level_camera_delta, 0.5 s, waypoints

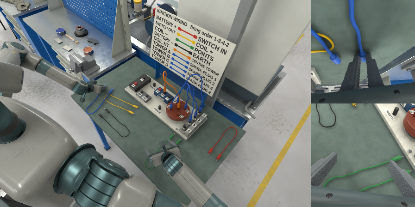R 17 936 429, -24 70 67, 94 0 34, 120. L -360 988 895, 25 71 65, -93 0 36, 14. Base. Camera 1005, 0 80 61, 100 -1 0

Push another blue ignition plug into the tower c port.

R500501501500499500500 L490400500500499500486 B500500500
